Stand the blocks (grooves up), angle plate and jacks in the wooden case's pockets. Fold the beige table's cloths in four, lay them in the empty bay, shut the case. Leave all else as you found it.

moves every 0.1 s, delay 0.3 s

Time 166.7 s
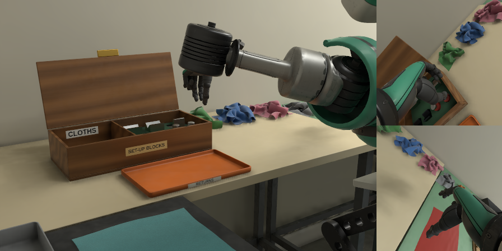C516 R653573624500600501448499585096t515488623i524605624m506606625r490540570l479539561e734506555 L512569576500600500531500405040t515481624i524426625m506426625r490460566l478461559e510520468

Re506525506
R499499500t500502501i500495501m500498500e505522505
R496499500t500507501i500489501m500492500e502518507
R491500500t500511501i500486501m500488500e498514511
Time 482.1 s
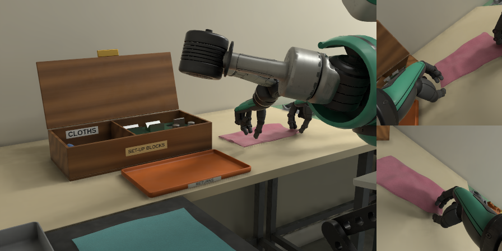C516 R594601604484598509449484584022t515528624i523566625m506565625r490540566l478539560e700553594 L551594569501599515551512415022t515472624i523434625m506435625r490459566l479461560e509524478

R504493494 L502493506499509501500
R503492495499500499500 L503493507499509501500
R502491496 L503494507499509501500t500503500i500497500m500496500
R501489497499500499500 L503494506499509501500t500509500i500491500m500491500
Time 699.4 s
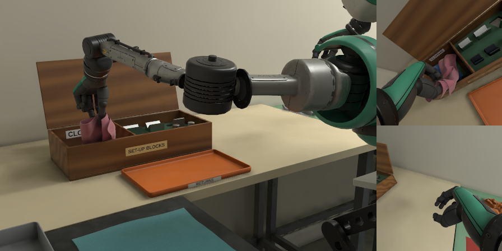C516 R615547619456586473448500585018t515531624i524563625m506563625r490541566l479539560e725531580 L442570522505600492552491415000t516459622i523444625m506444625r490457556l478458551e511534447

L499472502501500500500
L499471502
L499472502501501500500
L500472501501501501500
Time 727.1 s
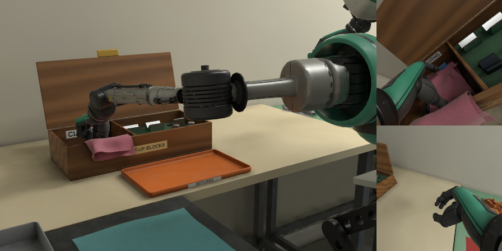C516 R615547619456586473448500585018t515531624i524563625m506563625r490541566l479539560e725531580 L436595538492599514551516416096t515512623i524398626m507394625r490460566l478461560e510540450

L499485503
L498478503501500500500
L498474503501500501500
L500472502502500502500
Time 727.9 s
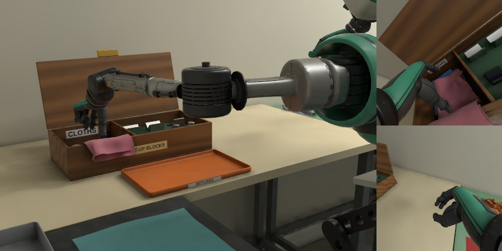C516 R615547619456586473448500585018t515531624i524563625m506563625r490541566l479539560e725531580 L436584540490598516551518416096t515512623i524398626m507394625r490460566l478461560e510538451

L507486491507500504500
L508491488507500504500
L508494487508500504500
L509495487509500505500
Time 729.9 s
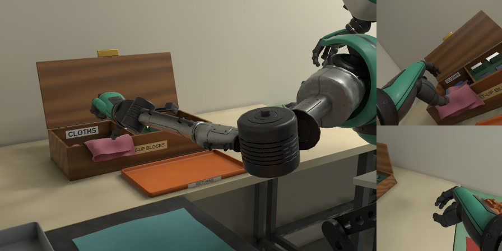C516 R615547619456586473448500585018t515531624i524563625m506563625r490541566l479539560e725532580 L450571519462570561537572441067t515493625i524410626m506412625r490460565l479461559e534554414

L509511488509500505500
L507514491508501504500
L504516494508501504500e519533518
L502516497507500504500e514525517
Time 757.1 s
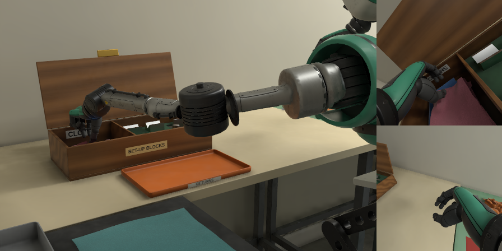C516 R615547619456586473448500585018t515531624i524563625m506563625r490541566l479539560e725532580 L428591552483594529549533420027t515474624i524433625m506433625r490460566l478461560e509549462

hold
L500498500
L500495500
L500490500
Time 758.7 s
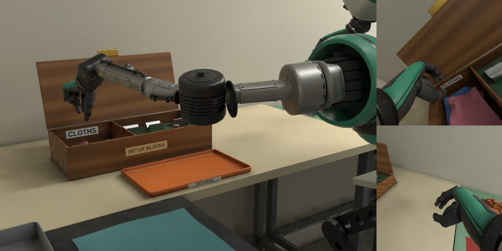C516 R615547619456586473448500585018t515531624i524563625m506563625r490541566l479539560e725531580 L426571549483595527550532419027t515474624i524433625m506433625r490460566l478461560e508543461

L499493499
hold
L500499500
hold
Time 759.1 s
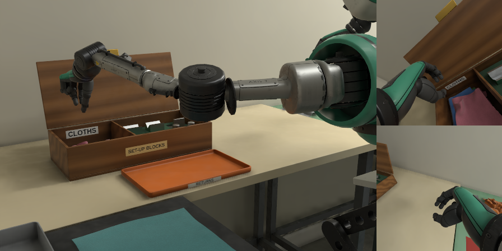C516 R615547619456586473448500585018t515531624i524563625m506563625r490541566l479539560e725531580 L425565547484595526550531419027t515474624i524433625m506433625r490460566l478461560e508541463

hold
L501497500t500504500i500495500m500495500
L503494502
L506488504501500501500t500504500
L509483506502500501500
L512476508502500501500
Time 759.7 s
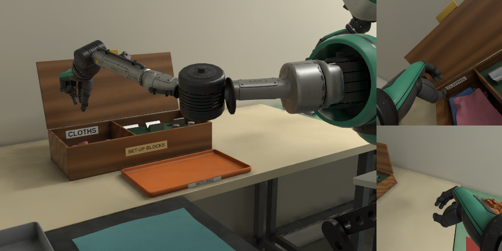C516 R615547619456586473448500585018t515531624i524563625m506563625r490541566l479539560e725531580 L425564547484595526550531419028t515475624i524432625m506432625r490460566l478461560e508541463

L515471511502500501500
L516469512503500502500
L516469514503500502500
L515470515503500501500
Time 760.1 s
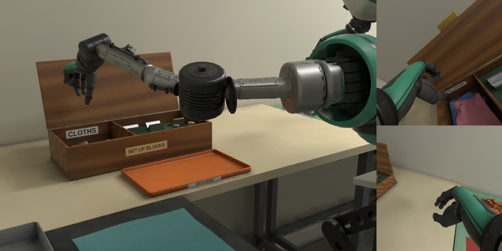C516 R615547619456586473448500585018t515531624i524563625m506563625r490541566l479539560e725531580 L428558549483595528550533420036t515479624i524428625m506428625r490460566l478461560e508539461

L515471518503501501500
L514473520503501502500e499491509
L514475523503500502500
L513475524
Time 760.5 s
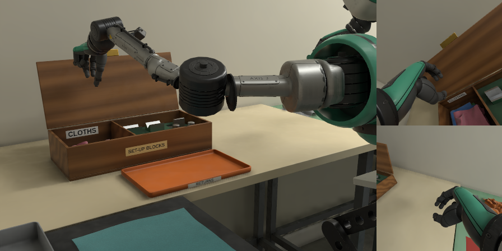C516 R615547619456586473448500585018t515531624i524563625m506563625r490541566l479539560e725531580 L434546555481593531549537421036t515479624i524428625m506428625r490460566l478461560e508537462

L513475525502500501500
L511477525503500502500
L509480526503500502500
L506484528
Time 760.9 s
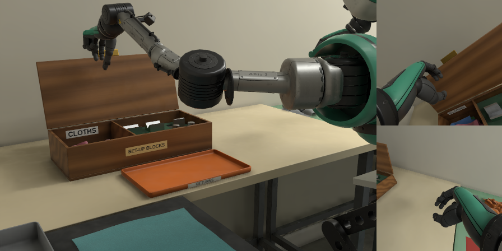C516 R615547619456586473448500585018t515531624i524563625m506563625r490541566l479539560e725531580 L439535564479591535548541422036t515479624i524428625m506428625r490460566l478461560e507534466

L502487530501500501500
L496493532501500501500
L493496533
L492499530
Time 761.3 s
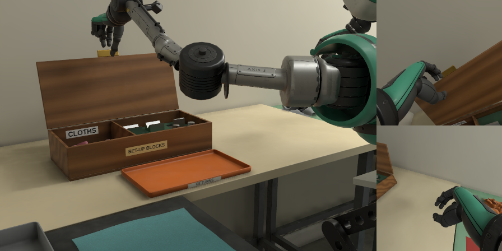C516 R615547619456586474448500585018t515531624i524563625m506563625r490541566l479539560e725531580 L443527574477590537547544423036t515479624i524428625m506428625r490460566l478461560e508531475

L493499524
L495500516
L497499509
hold
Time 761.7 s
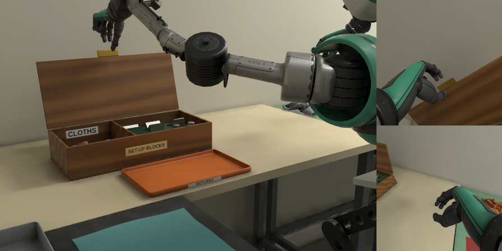C516 R615547619456586474448500585018t515531624i524563625m506563625r490541566l479539560e725531580 L441525587477589538547545424036t515479624i524428625m506428625r490460566l478461560e512527491

L499499501
L500500500
hold
hold
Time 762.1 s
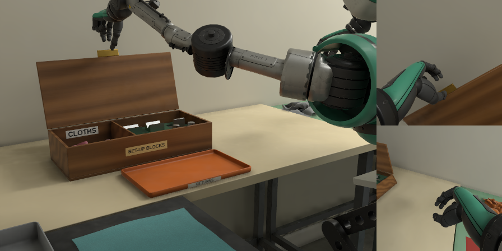C516 R615547619456586473448500585018t515531624i524563625m506563625r490541566l479539560e725531580 L440525592476589538546545424036t515479624i524428625m506428625r490460566l478461560e515524498

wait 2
L499501500
L499502500
L499504501
L500505501499500499500
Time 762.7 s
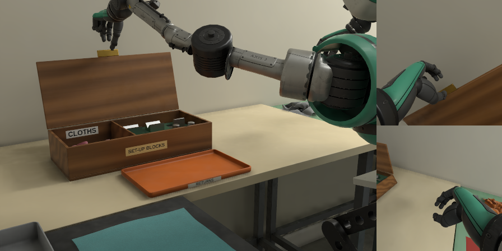C516 R615547619456586473448500585018t515531624i524563625m506563625r490541566l479539560e725531580 L440525592476589538546545424036t515479624i524428625m506428625r490460566l478461560e515524498

L500505501
L500505502
L499506501t500495500i500503500m500504500
L499506500499500500500i500509500m500509500
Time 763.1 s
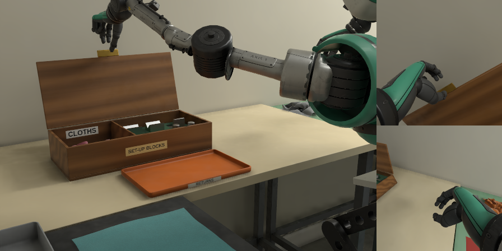C516 R615547619456586473448500585018t515531624i524563625m506563625r490541566l479539560e725531580 L439526592477590538547544424036t515479624i524428625m506428625r490460566l478461560e515524499

L500505499499500499500t500495500i500510500m500506500
L501505500499500499500t500496500i500504500m500504500
L501506499t500496500i500503500m500503500
L500506499499500500500t500496500
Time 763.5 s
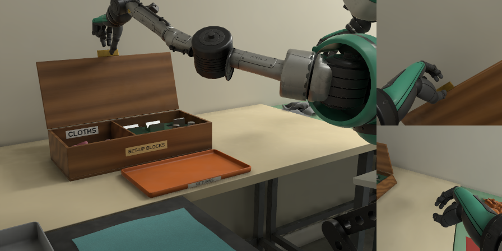C516 R615547619456586473448500585018t515531624i524563625m506563625r490541566l479539560e725531580 L439529593477590537547544423029t515475624i524431625m506432625r490460566l478461560e515525500

L500506498499500499500t500499500i500501500m500501500
L501505499499500499500t501493498i499504499m500503499r500500499l500500499
L502505498499500499500t500499500i499500500m500501500r500499500l501500500
L501504499t500494498i499502499m500503499r500500499l501500499
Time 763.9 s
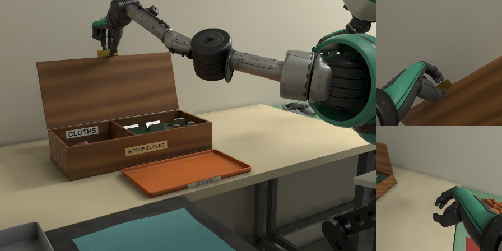C516 R615547619456586473448500585018t515531624i524563625m506563625r490541566l479539560e725531580 L439531592478591536547542423019t515471624i524437625m506437625r490460566l478461560e515526499

L500503499499500500500t500496499i500501500r500500498l500499498
L500501500t500495499i500502500r500500497l500500497
Lr500500497
Lt500503501i501498500m500497501r500500502l500500502
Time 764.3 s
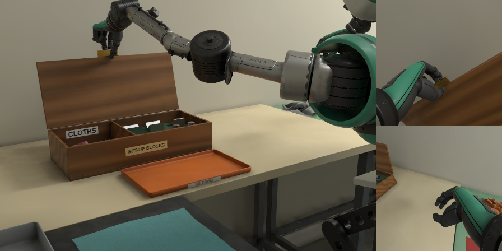C516 R615547619456586473448500585018t515531624i524563625m506563625r490541566l479539560e725531580 L439533592479591535548541422014t515467624i523439625m506439625r490459566l479461559e514527498

Lt500504501i501497500r500500502l500500502
Lt500504501m500498501
Lt500503501i500499501r500500502l500500501
Lt500500501
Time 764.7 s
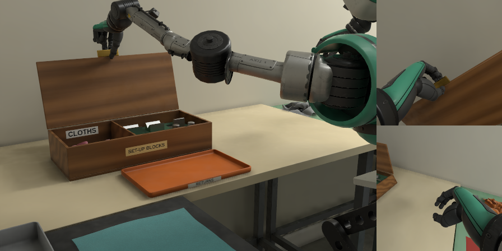C516 R615547619456586473448500585018t515531624i524563625m506563625r490541566l479539560e725531580 L439533592479592534548540422011t515466623i523440625m506440624r490460563l479461557e514527498

Lt500499500r500500501
hold
hold
L501499498
L502499497
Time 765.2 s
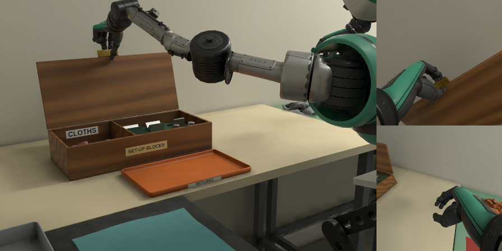C516 R615547619456586473448500585018t515531624i524563625m506563625r490541566l479539560e725531580 L439534592479592534548540422016t515469625i524438626m506438625r490460566l478461559e514527498

L502498495501500500500
L503498495
L503497494
L504498495
L504498494501500501500e495500486
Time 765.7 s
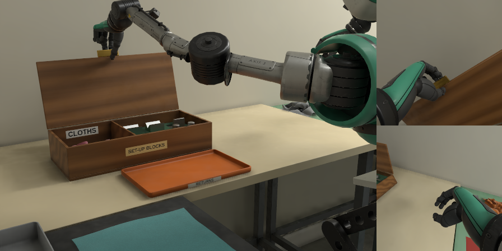C516 R615547619456586473448500585018t515531624i524563625m506563625r490541566l479539560e725531580 L440533591479591534548541422016t515469624i524437626m506438625r490460566l478461559e513528496

L504498494e495501486
L503497493i500501499
L503500494
L503497495
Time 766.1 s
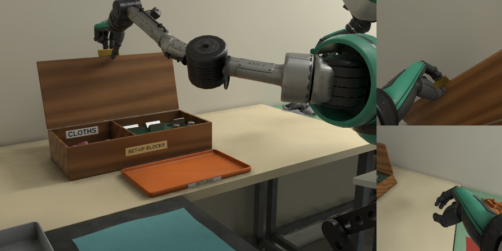C516 R615547619456586473448500585018t515531624i524563625m506563625r490541566l479539560e725531580 L441533589478591535548541422016t515469624i524437626m506437625r490460566l478461559e512529492

L504498495501500500500
L504498494
L504498494i499501500
L503499494
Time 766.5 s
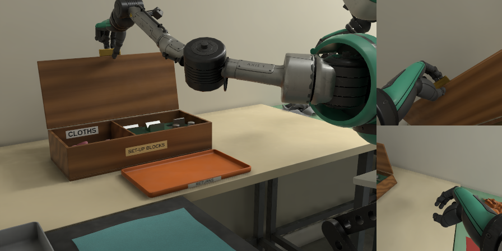C516 R615547619456586473448500585018t515531624i524563625m506563625r490541566l479539560e725531580 L442532587478591536547542423016t515469624i524438625m506437625r490460566l478461559e510530487

L504499495
L503499494501500501500
L504499494
L504499494
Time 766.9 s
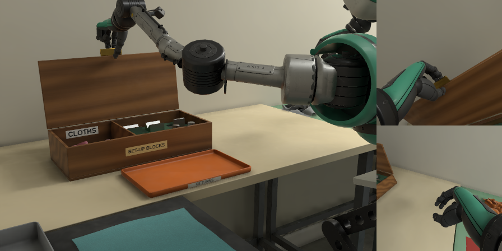C516 R615547619456586473448500585018t515531624i524563625m506563625r490541566l479539560e725531580 L444532585477590537547543423016t515469624i523438625m506437625r490460566l478461559e509531484

L504499494
L503499494i501500500
L503499494501500500500
L503499494
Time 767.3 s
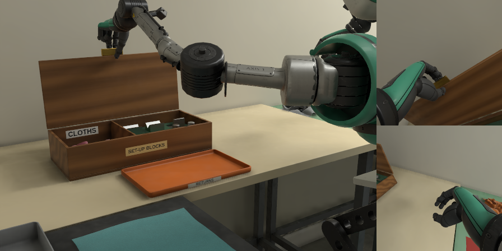C516 R615547619456586473448500585018t515531624i524563625m506563625r490541566l479539560e725531580 L445532583477590537547544424016t515469624i523438625m506437625r490460566l478461559e508532480

L504500494
L504500494501500501500
L504500495
L503499494
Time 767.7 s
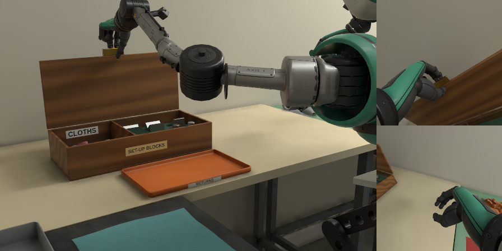C516 R615547619456586473448500585018t515531624i524563625m506563625r490541566l479539560e725531580 L446531580476589538547545424016t515469624i524438625m506437625r490460566l478461559e508533476

L503499495501501500500
L503500494
L504500494501500501500
L504500494501500501500
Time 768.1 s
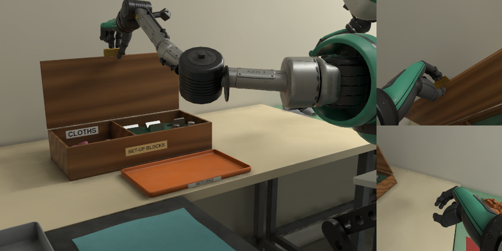C516 R615547619456586473448500585018t515531624i524563625m506563625r490541566l479539560e725531580 L448532578475589539547546424016t515469624i524438625m506437625r490460566l478461559e508534473

L504500494502500501500
L503500494
L503500494
L504500495501500501500
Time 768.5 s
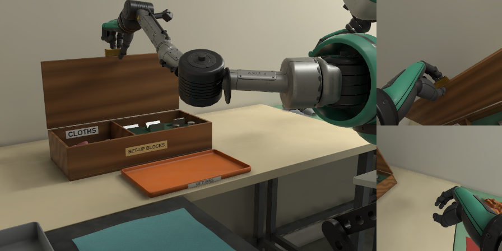C516 R615547619456586473448500585018t515531624i524563625m506563625r490541566l479539560e725531580 L449532576475588540546548425016t515469624i524438625m506437625r490460566l478461559e507535469

L504500495
L503501494501500501500
L503501494501500500500
L503501494501500500500
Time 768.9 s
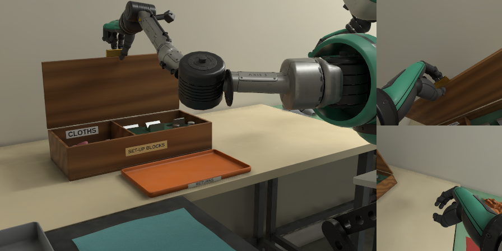C516 R615547619456586473448500585018t515531624i524563625m506563625r490541566l479539560e725531580 L450532574474587542545549426016t515469624i524438625m506437625r490460566l478461559e507535466

L504500494501500501500
L504501495501500501500
L503501495502500501500
L503501495
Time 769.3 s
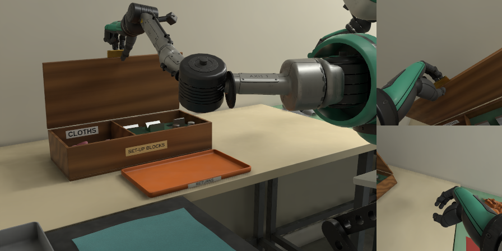C516 R615547619456586473448500585018t515531624i524563625m506563625r490541566l479539560e725531580 L452532572473586543545551427016t515469624i524438625m506437625r490460566l478461559e508536462

L503501494
L504501494501500501500
L504501494
L503502494501500501500
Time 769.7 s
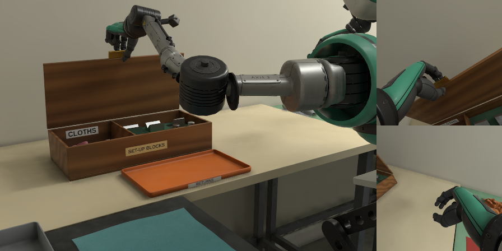C516 R615547619456586473448500585018t515531624i524563625m506563625r490541566l479539560e725531580 L453533570472585545545553428016t515469624i524438625m506438625r490460566l478461559e508537458

L503501495
L503502495501500500500
L504501495502500500500
L504502495
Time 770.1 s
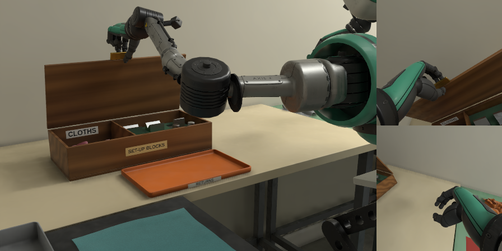C516 R615547619456586473448500585018t515531624i524563625m506563625r490541566l479539560e725531580 L454533568471584546544554429016t515469624i524438625m506438625r490460566l478461559e509537455

L503502494501500501500
L503501496
L502501497
hold
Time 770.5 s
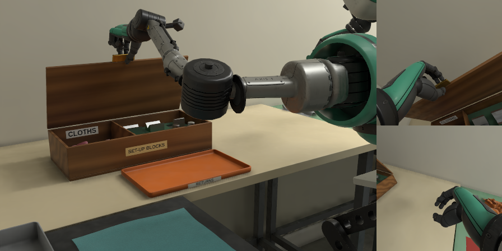C516 R615547619456586473448500585018t515531624i524563625m506563625r490541566l479539560e725531580 L456534566471583548544556430016t515469624i524438625m506438625r490460566l478461559e510537451

L500500499
hold
hold
L501500499501500500500
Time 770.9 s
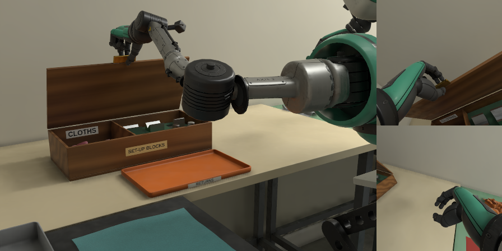C516 R615547619456586473448500585018t515531624i524563625m506563625r490541566l479539560e725531580 L456535564470583548543557430016t515469624i524438625m506438625r490460566l478461559e510537449

L502501497501500501500
L503502495501500501500
L505503492502501501500
L507505490503501501500
L508507487503500502500
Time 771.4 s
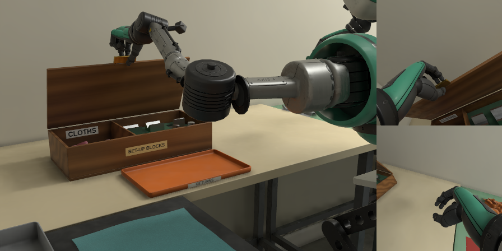C516 R615547619456586473448500585018t515531624i524563625m506563625r490541566l479539560e725531580 L457535564469582549543557430016t515469624i524438625m506438625r490460566l478461559e510537448

L508507487503500502500
L508508486503500502500
L508508487503500502500t500499500
L508510487503500502500
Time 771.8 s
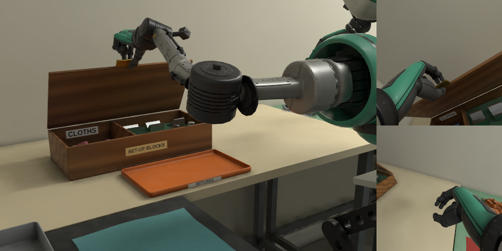C516 R615547619456586473448500585018t515531624i524563625m506563625r490541566l479539560e725531580 L459537559468579552541561432016t515469624i524438625m506438625r490460566l478461559e512537442

L508510488
L507510488502500501500
L507510488503500501500
L507511488503500502500t500498499
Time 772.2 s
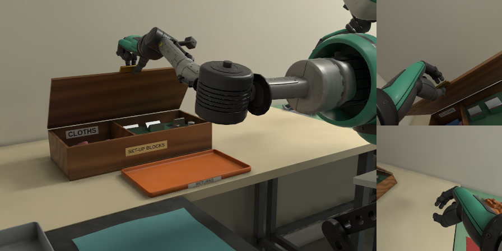C516 R615547619456586473448500585018t515531624i524563625m506563625r490541566l479539560e725531580 L463541554466576555540565435017t515469625i524438625m506438625r490460566l478461559e516535434

L507512489502500502500
L507512489502500502500e509501487
L507512489503500501500e509503488
L506512490503500501500t500497500e508507489
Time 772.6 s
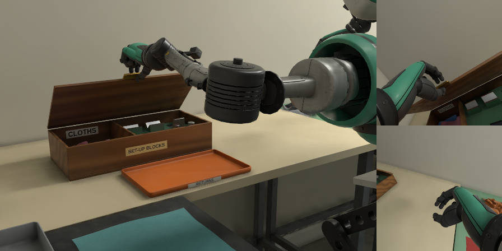C516 R615547619456586473448500585018t515531624i524563625m506563625r490541566l479539560e725531580 L465545549464573558538568438017t515469624i524438625m506438625r490460566l478461559e520534427

L506514490502500502500e508506490
L506513491502500502500e508509489
L506516491502501501500e507510492
L505514491503501501500e508512491
